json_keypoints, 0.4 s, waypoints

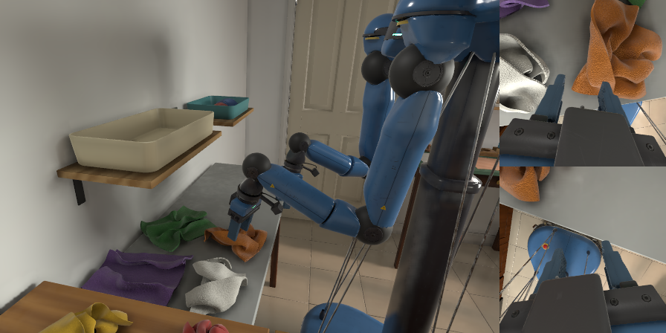R 359 -64 90, 18 11 -98, 51 -86 0, 53. L 464 176 99, 23 -10 -97, -34 -94 2, 50. Base. Camera 280 887 577, 20 -92 -35, -97 -22 2
{"right": {"points": [337.3, -76.8, 207.5, 340.4, -32.1, 90.3, 377.6, -95.4, 90.1]}, "left": {"points": [436.0, 188.4, 214.7, 452.2, 143.1, 99.3, 476.1, 209.1, 98.1]}, "base": [0.0, 0.0, 0.000]}

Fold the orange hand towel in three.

{"right": {"points": [353.6, -23.3, 215.2, 364.6, 21.0, 97.9, 390.2, -50.9, 97.9]}, "left": {"points": [466.5, 211.7, 215.0, 474.2, 156.4, 103.2, 519.2, 210.1, 101.7]}, "base": [0.0, 0.2, 0.000]}
